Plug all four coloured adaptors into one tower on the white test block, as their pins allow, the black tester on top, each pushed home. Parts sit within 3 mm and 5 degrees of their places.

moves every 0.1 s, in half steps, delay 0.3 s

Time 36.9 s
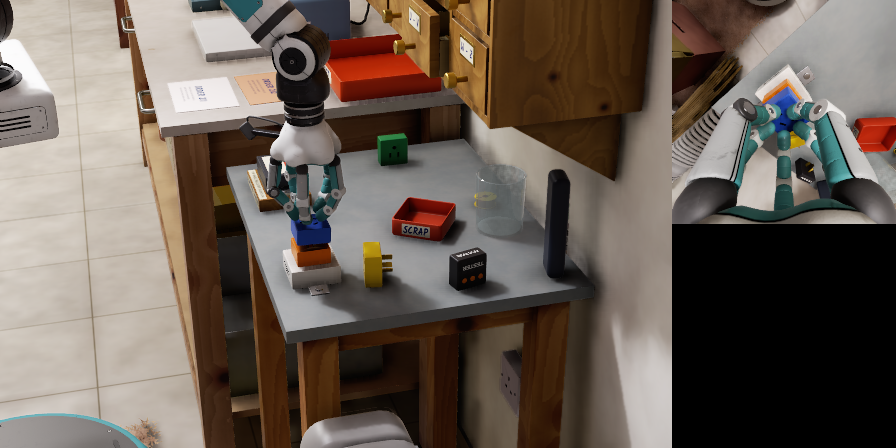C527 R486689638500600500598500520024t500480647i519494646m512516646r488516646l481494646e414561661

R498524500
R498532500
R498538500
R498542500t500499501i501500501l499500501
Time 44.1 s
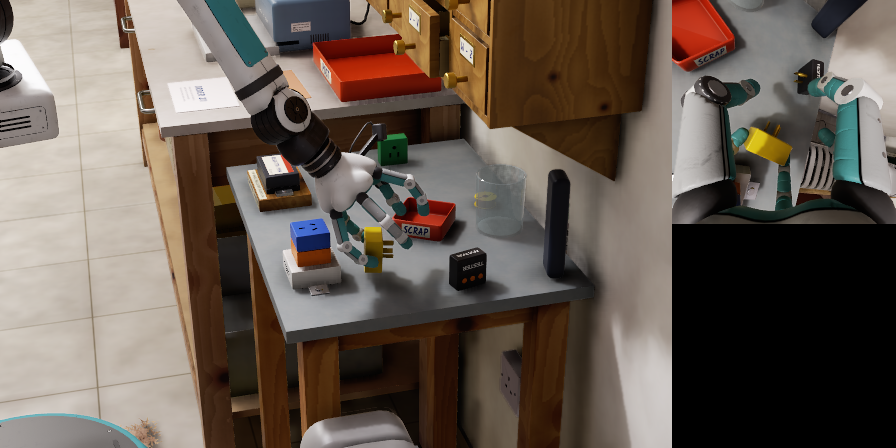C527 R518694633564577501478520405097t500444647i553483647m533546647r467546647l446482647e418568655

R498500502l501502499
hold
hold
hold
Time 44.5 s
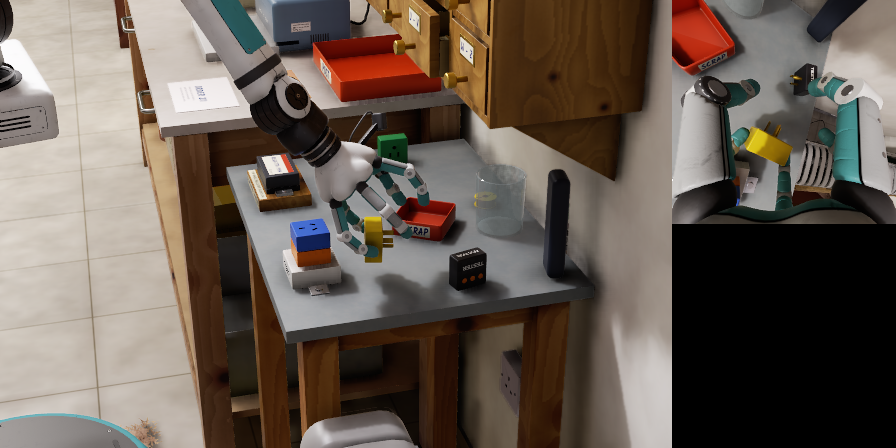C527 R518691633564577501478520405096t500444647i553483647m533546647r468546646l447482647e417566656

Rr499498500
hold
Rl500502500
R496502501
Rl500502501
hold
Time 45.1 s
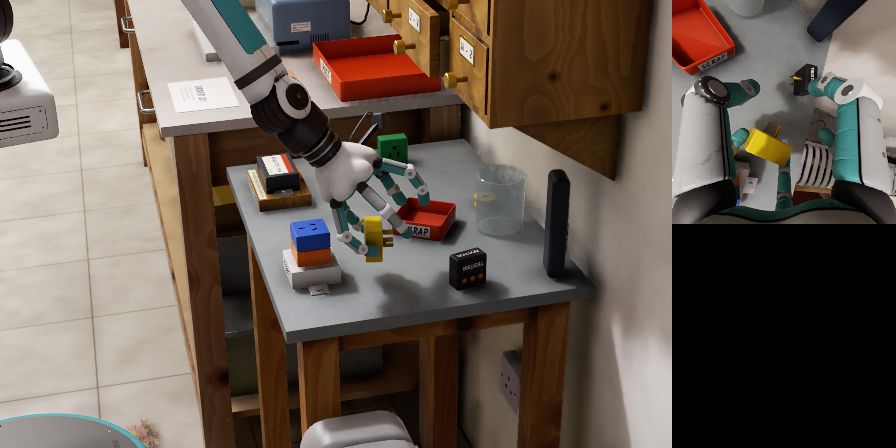C527 R518691633564577501478520405096t500444647i553483647m533546647r467546646l447482646e417566656

hold
Rr499498501l502502500
R496498501502502498500
R492494499506506499500
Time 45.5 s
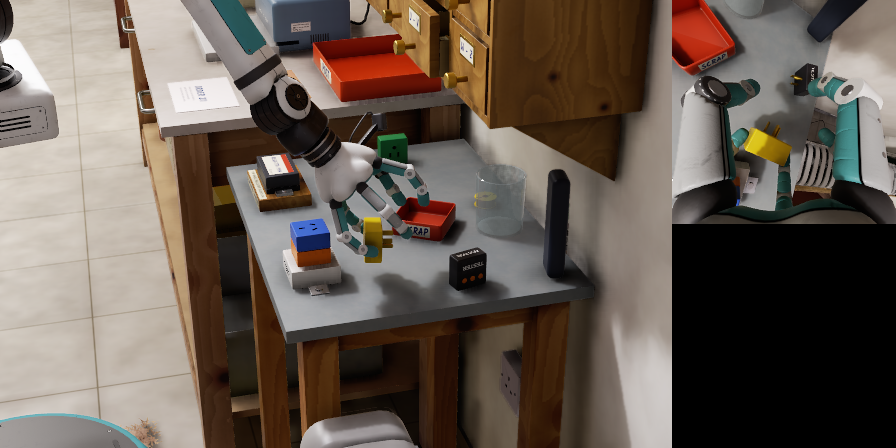C527 R518692633564577501478520405096t500444647i553483647m533546647r467546646l445482647e417566656

R487486494514514498500r500497500
R483476490525522495500
R478468487535530495500
R472464484541536495500
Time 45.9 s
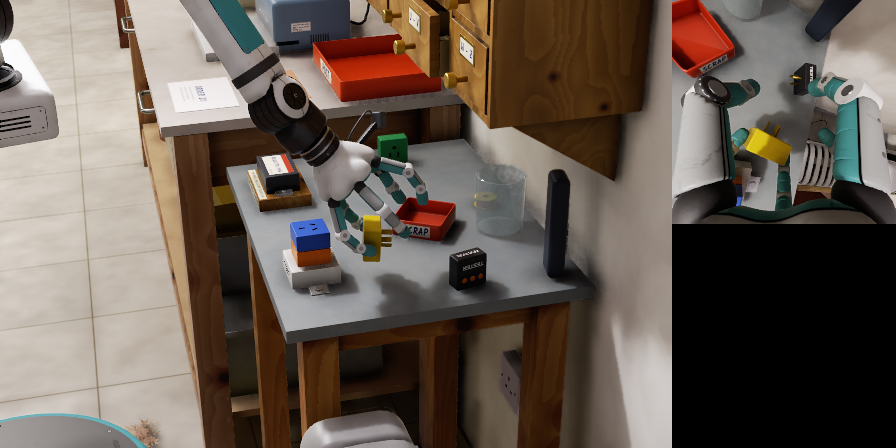C527 R517690632565576502473526407097t500444647i553483647m533546647r466546647l446482647e416565655

R468464486545538498500
R465468487547538498500r500497499l502502499
R463474491546538500500
R461480493546538502500l502502499
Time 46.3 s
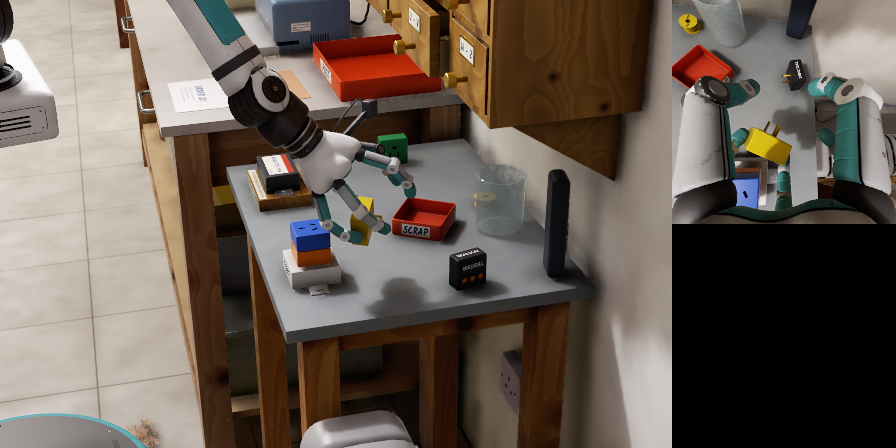C527 R512682629569572507452552429097t500444647i553483647m533546647r466546647l446482647e410560653

R460486497546538504500
R458490498546540506500r500497500
R456494500546540506500
R456498500545540508500l502503500
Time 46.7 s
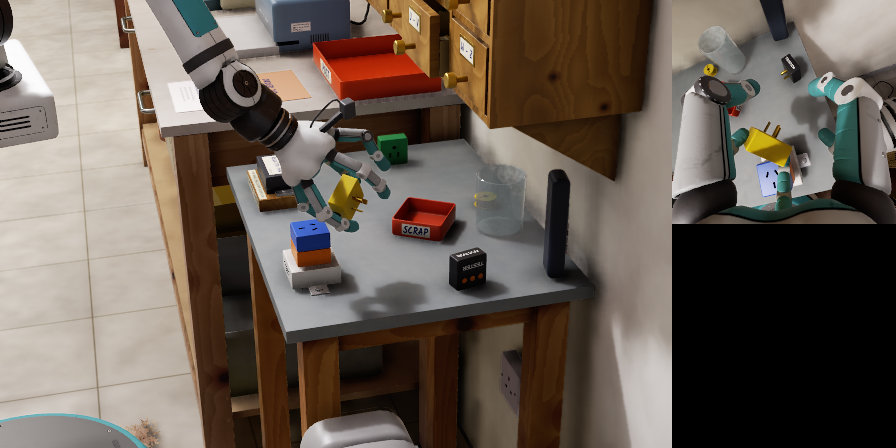C527 R505677628571570511438569463096t500444647i553483647m533546647r467546646l447482646e405556652

R455502504545538510500
R457504504545538510500l501503501
R457508506545540510500
R459512507545540512500
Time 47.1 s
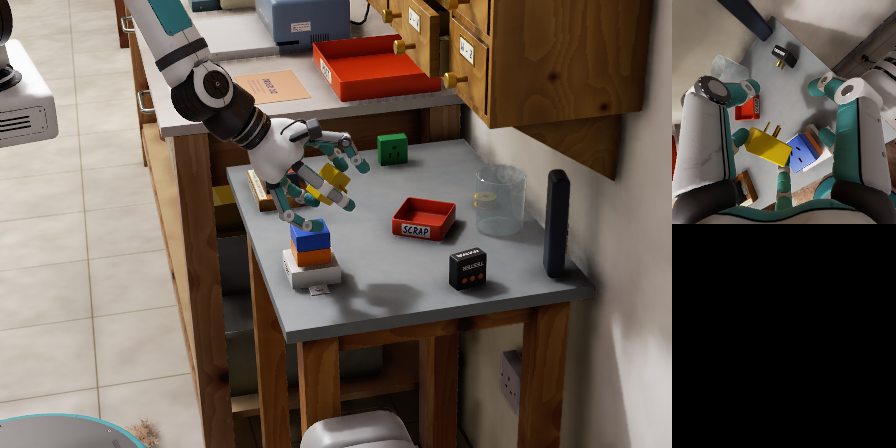C527 R494676628571569514429569514097t500444647i553483647m533546647r467546646l447482646e399552651

R463514507545540512500
R466518510545540512500
R470524512545540512500
R474526513545540510500
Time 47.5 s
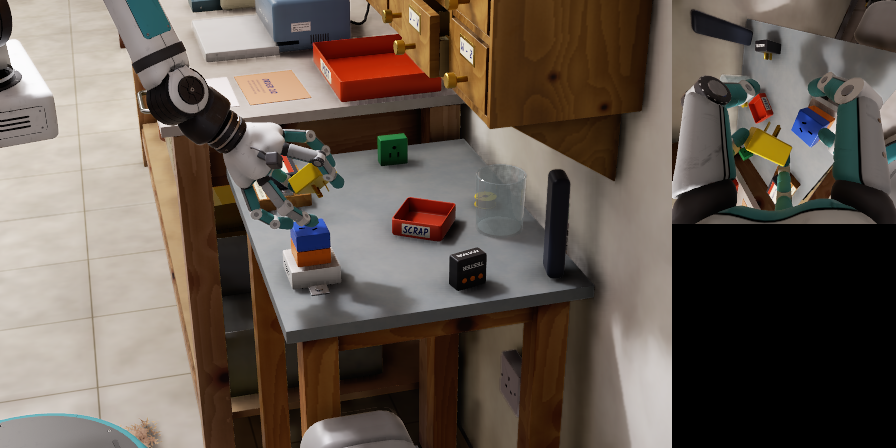C527 R486678629570569517436551557097t500444647i553483647m533546647r467546646l446483647e396551651

R478528513545540510500r500496500
R482530514543542512500l501503499
R486532516543542510500
R490532517543542508500
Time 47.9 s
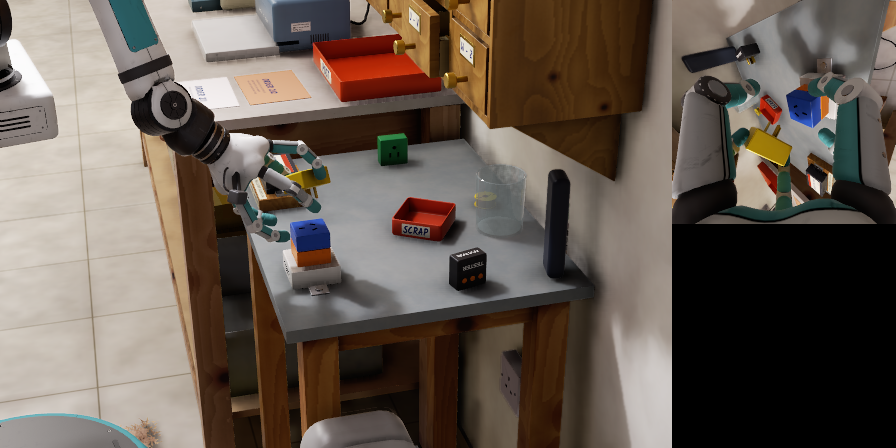C527 R480682632570569519453525585096t500444647i553483647m533546647r467546646l446483647e396551649

R496530512539538507500
R499528510531534506500
R497520508522526505500l502503500
R497512506514516504500r499497500
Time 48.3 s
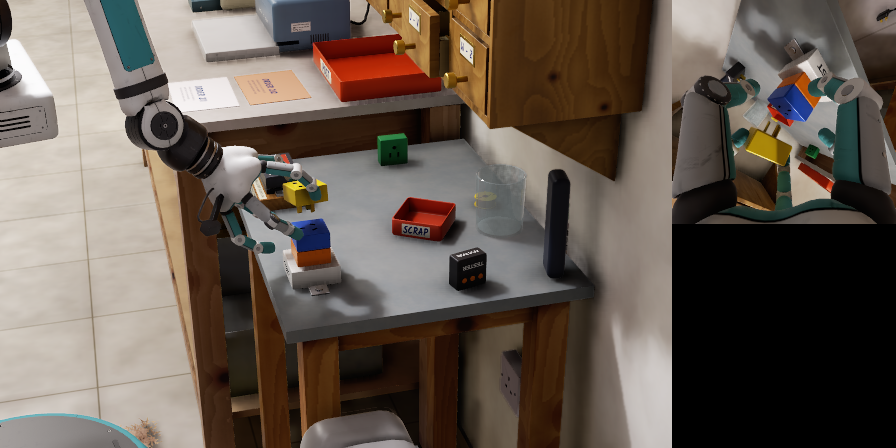C527 R478690635571567519486488598096t500444647i553483647m533546647r467545647l446482646e401555647

R497506504
R498502502502502500500
hold
hold
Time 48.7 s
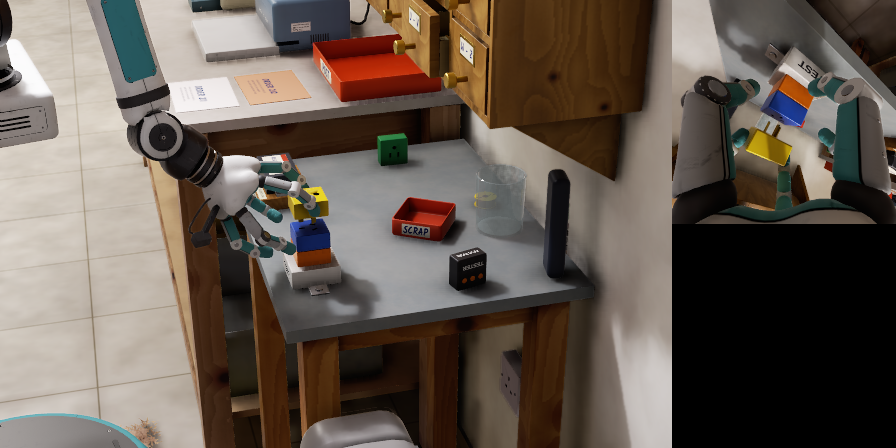C527 R478693636572567517500476597096t500444647i553483647m533546647r467545647l446482646e403557646

hold
Rr499497500
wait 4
R500502500
hold
hold
hold
R500502500500498500500
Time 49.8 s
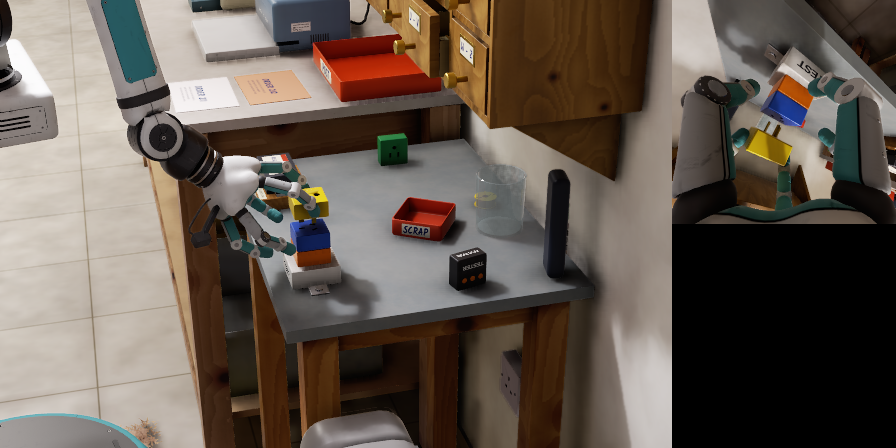C527 R478693636572567517500476597096t500444647i553483647m533546647r467546647l446483646e403557646

R500504500498496498500
R500508498
R500510498500498500500
R500510500500498500500
R498512502
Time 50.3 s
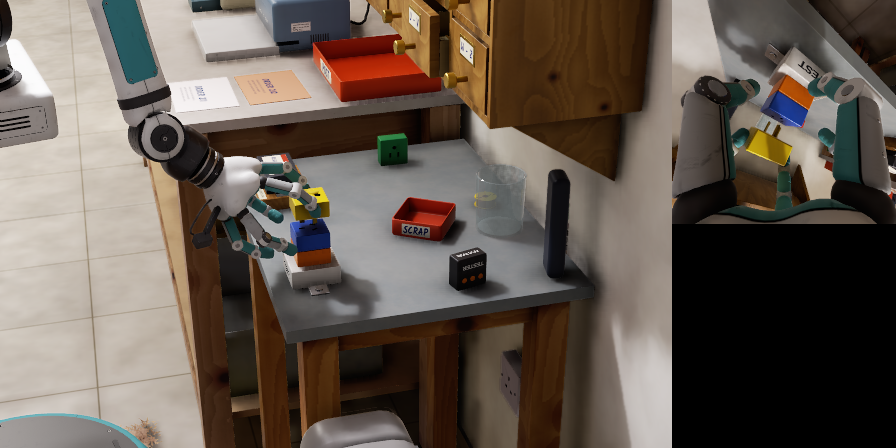C527 R479693636572567518498476597096t500444647i553483647m533546647r467546647l446483646e403558646

R498512502l501503501
R498510500
R498508500
R498506500l502503500
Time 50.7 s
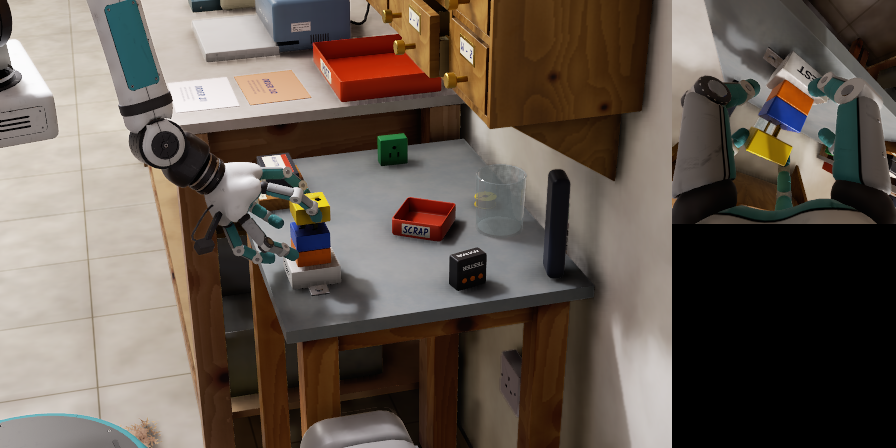C527 R479695636572567518497476597096t500444647i553483647m533546647r467546647l446483646e405560644

hold
hold
R500502502l502503499
hold
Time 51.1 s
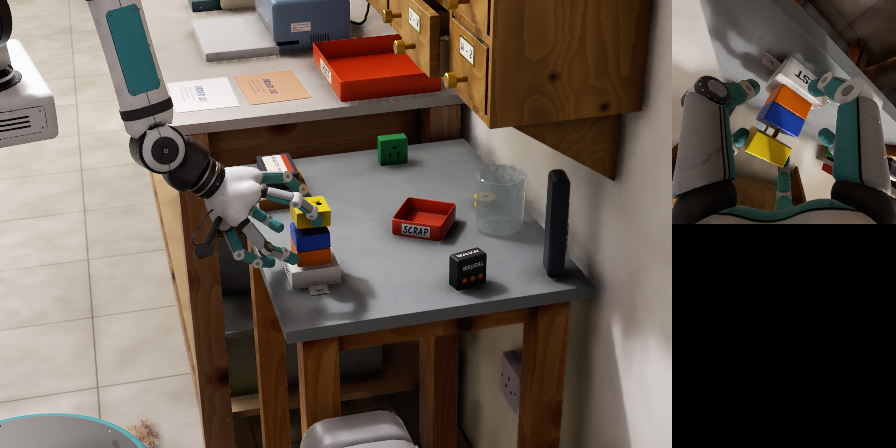C527 R479697636572567518497476597097t500444647i553483647m533546647r466546647l446483647e405561644

hold
hold
R498504500r501496500
R498506500t500498500i502499500m501501500r500498500l500502500
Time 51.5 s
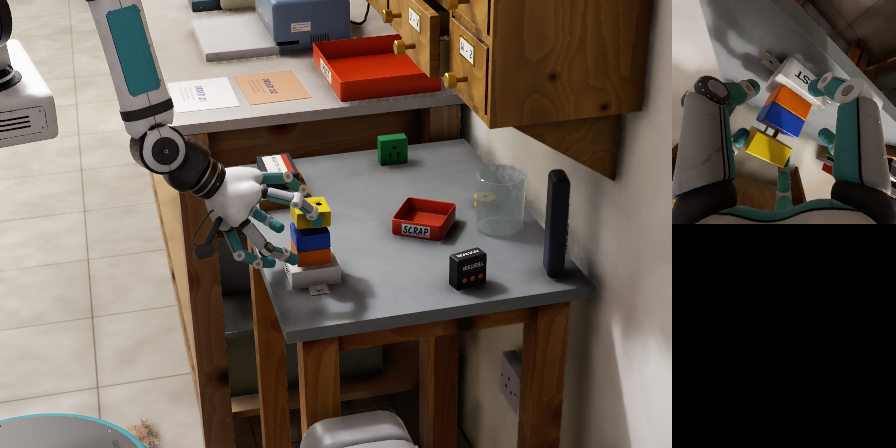C527 R479697636572567518497476597097t500444647i553483647m533546647r466546647l446483647e405561644

R498508502t500495500i505498500m503504500r497501500l496501500
R498508502t500491500i508497500m505507500r495505500l491499500
Rt500492500i508498500m505507500r493506500l489498500
R500500500r495506500
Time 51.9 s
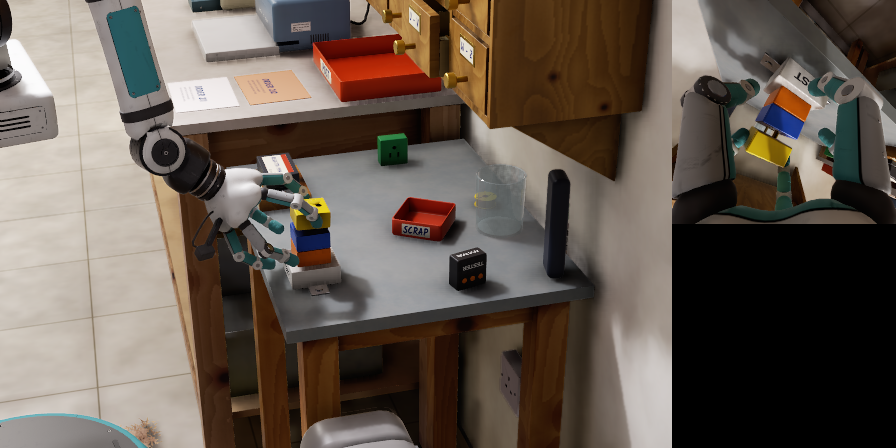C527 R479698636572567518497476597099t500442647i555482647m534547647r466547647l445483647e406561644

R500492500r498504500l497498500
R498480502r501502500
R498466502498496500500l501499500
R498458500494492499500t500503500i499500500m499499500r501500500l502499500
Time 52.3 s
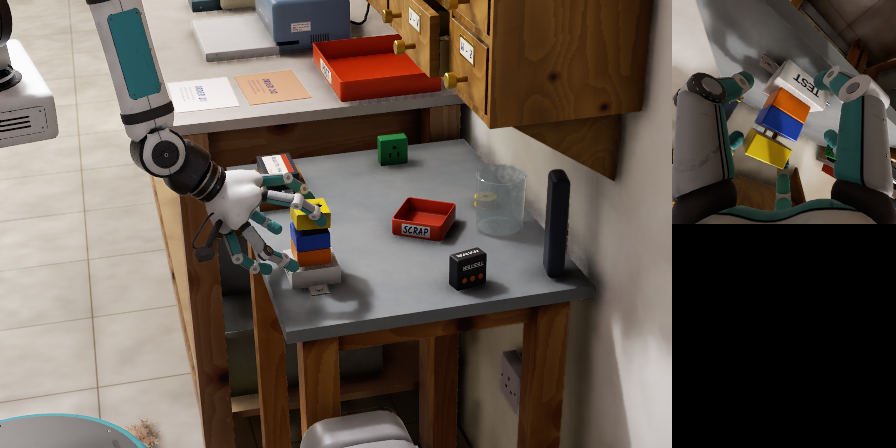C527 R479697636572567518497476597116t500434647i562480647m539553647r460553647l435481647e405561644

R498462498488482500500t500507500i496501500m497496500r503497500l505501500
R501470496480468499500t500510500i492502500m495493500r505494500l508502500
R501476494472458498500t500509500i490503500m494492500r506491500l510503500
R501478494468452498500t500506500i489504500m493491500r506491500l511503500
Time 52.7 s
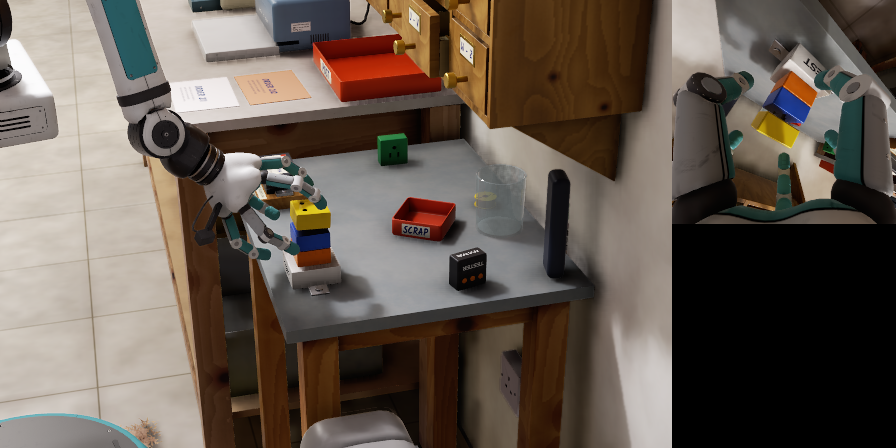C527 R479689636571568520490481598113t500437647i562480647m538552647r461553647l437480647e400555647

R501480494466450497500t500505500i489504500m493491500r507491500l511504500
R499482494466450497500t500507500i489504500m493490500r507491500l511504500
R501482494466450497500t500509500i489504500m493490500r507490500l511504500
R501484494468450498500t500511500i488504500m493490500r507490500l512504500
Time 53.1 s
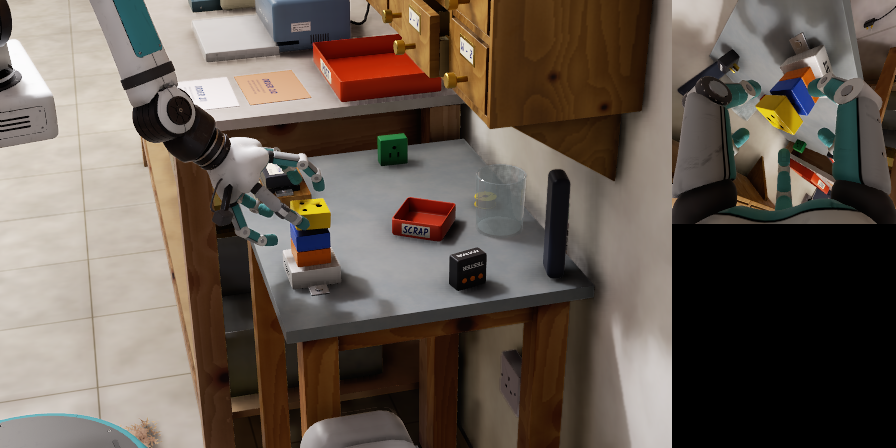C527 R479684634563573527456504590090t500446647i550484647m530542647r468543647l449483647e397552648

R501484496468448498500t500511500i488504500m493490500r507490500l512504500
R503486496468448498500t500511500i488503500m493490500r507490500l512504500
R504488501470446500500t500511500i489503500m493490500r507490500l511504500
R504488503472446500500t500511500i489504500m493490500r507490500l511503500
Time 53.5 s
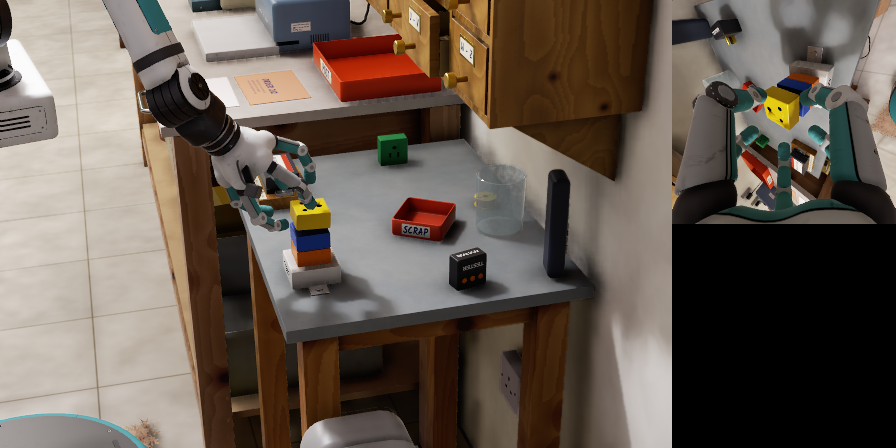C527 R479680633553579531426525562063t500458647i537488647m522531647r477532647l463488647e396551650

R505490505472446500500t500512500r507490500l511503500
R505490507472444500500t500511499i494502499m496495499r504495499l506502499
R507492509471444502500t500506499i495501499m497496499r503495499l505502499
R507494511473444502500i496501498m497497498r503496498l504501498
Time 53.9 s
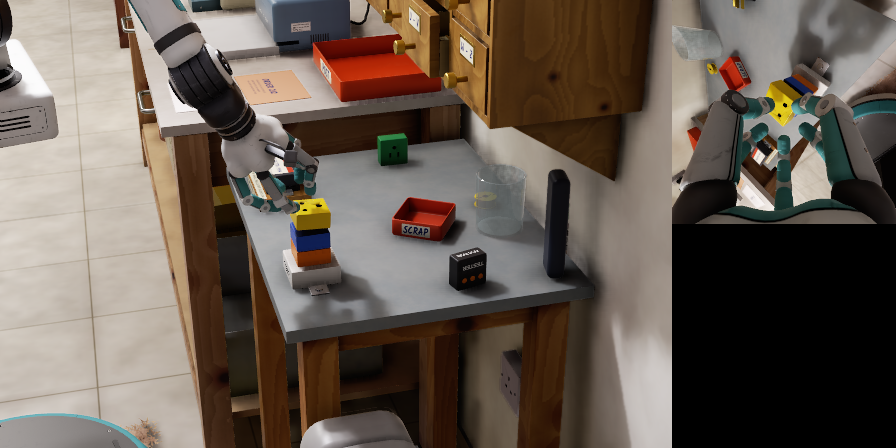C527 R480677633540586531408535520036t500472647i524492647m515520647r485521647l475492647e396550652

R507496509475444503500t500506497i489503495m493491495r507490495l511504495
R509496507473442502500t500500501i499500500m500499500r501500500l500499500
R509498509473442504500t500504498i494502497m497495497r503496497l505502497
R509502511475444507500t500498502i504499503m503504503r497504503l496499503
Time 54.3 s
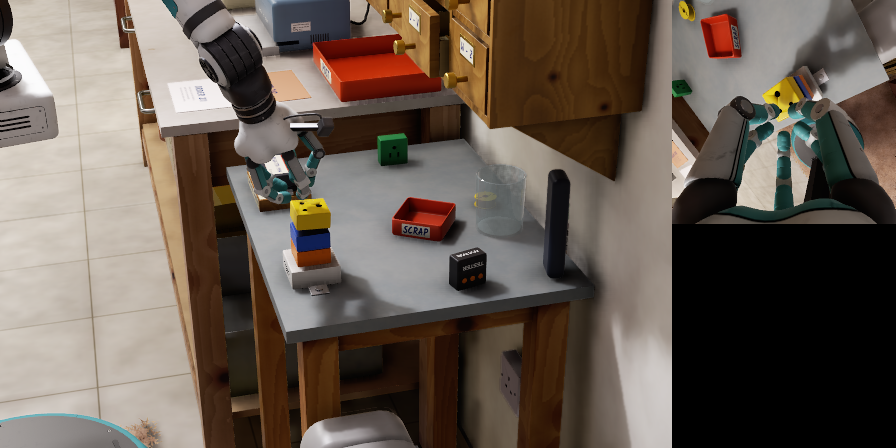C527 R481676635525593526409532473022t500479646i518494645m511515645r489515645l482494645e399551655

R511506510477442507500t500501499i499501500m499499500r501499500l501501500
R511510510477442507500t500505498i494502497m496495497r504494497l506502497
R511516510477444507500t500499501i503499501m502502501r498502501l498499501
R511518508479446507500m503504502r497504502
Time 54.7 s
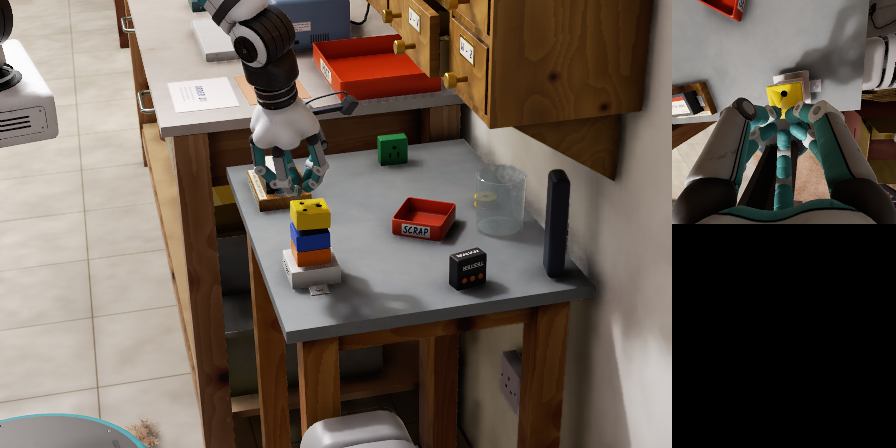C527 R484676637511598516431519430020t500480646i517495645m510514645r490514646l483495645e403553658

R507520505483456506500i506498503
R505520505487470504500
R502520502494484503500
R498520502
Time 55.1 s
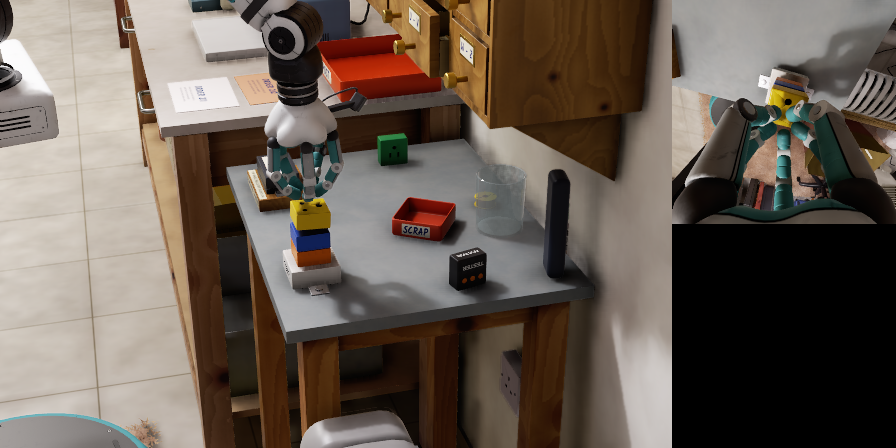C527 R486680638502600503463503407023t500480647i518494646m511515646r489515646l482494646e409556662

R496522501
R498524502
R498524500
R498524500
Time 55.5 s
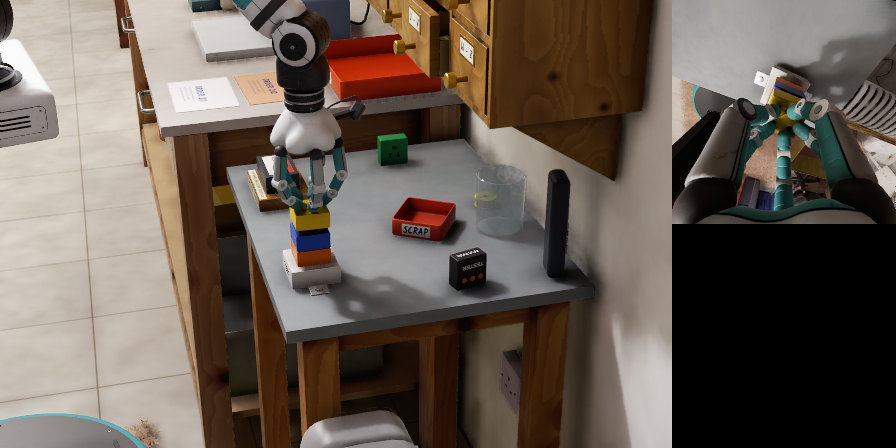C527 R486684638500600500470500405024t500480647i519494646m512516646r488516646l481494646e411558662

R498532500
R498540500
R498544500l500500501
hold
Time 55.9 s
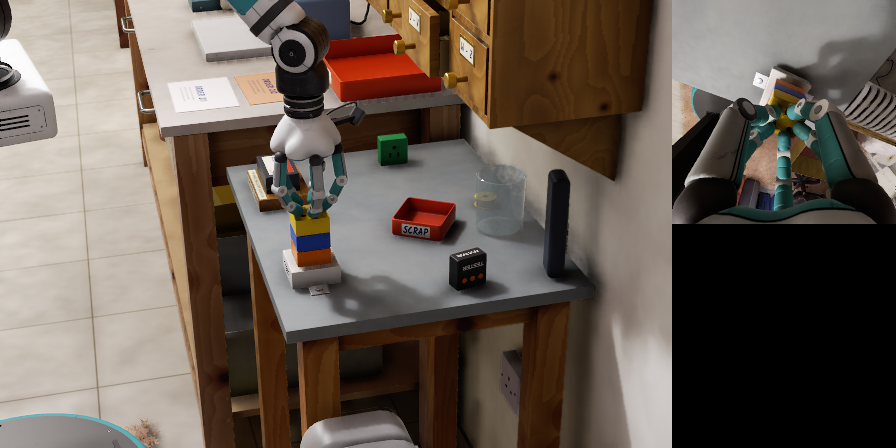C527 R486685638501600500470500405024t500480646i519494646m512516646r488516646l481494646e412559661

R498546500t500501499i497501499m499498499r502498499l502501499
Rt500505498i493502497m496494497r504494497l506502497
Rt500507497i490503495m494491495r506491495l510503495
Rt500505499i492503497m496492497r505494497l507502497
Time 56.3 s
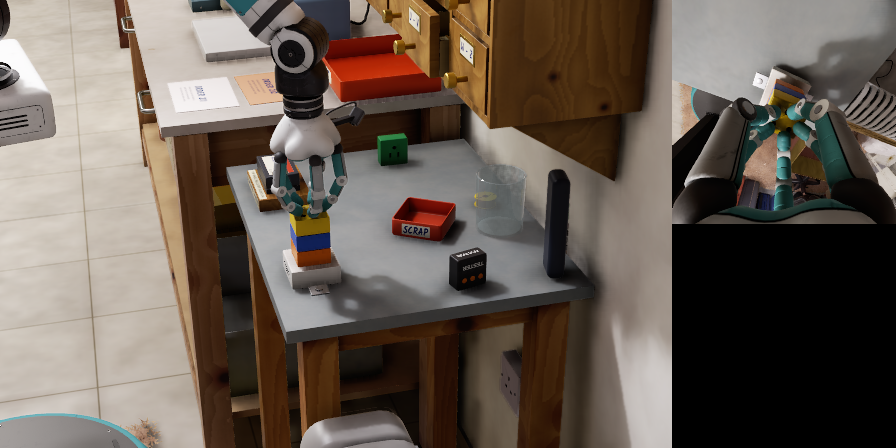C527 R486686638501600500470500405024t500480646i519494646m512516646r488517646l481494646e413559661

R494540501t500501500i495502498m499496499r503497499l504501499
R496534501t500501500r504496499l505501499
R496524501t500502500i499501500m500499500r504495498l506501498
R496504501t500502500i498501499m499498499r505494498l507502498
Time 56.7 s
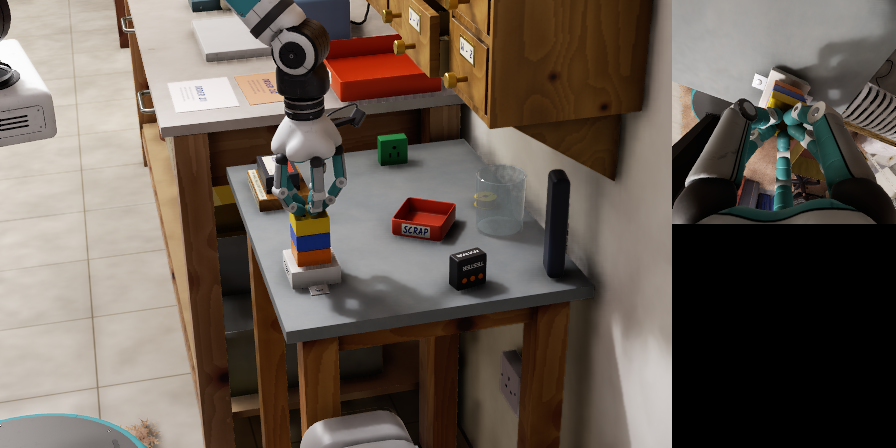C527 R487686638501600500470500405015t500484644i511496643m507510642r489515644l483495644e413560661

R499484504500498498500t500501500l505502498
R506468519506492497500t500488503i511497503m507509503r495506502l490497503
R509462536513486494500t500469505i535489506m521529506r479528506l466489506
R517476555519478490500t500451503i549484504m530542504r473537505l453485505
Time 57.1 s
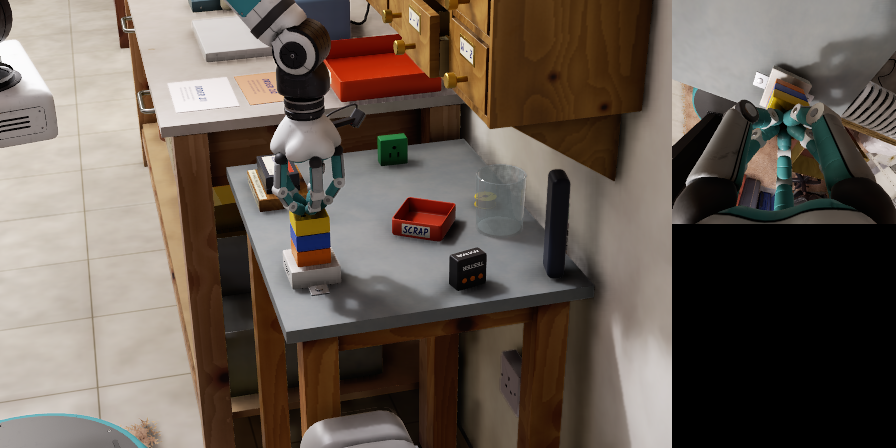C527 R487685638500600501470501404010t500486643i511496643m507509642r493511643l489496642e412559662

R523490570526470487500i542486501m526536501r474536501l458487501
R526500578530466484500t500475498
R525508582533464482500
R525516584533464480500
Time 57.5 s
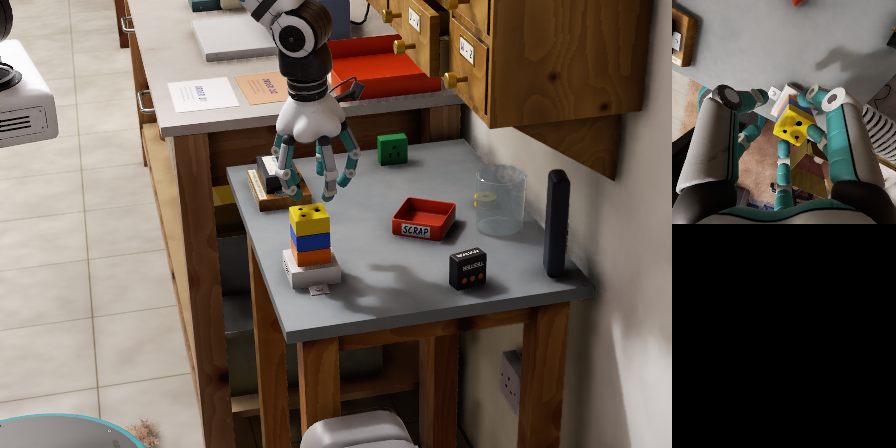C527 R490679648505599512484513402081t500449649i546485649m528539648r473538649l455485649e410556663

R525522584531464478500t500499500
R525524584531466478500i501500500
R525526584531466476500
R525526584530466474500
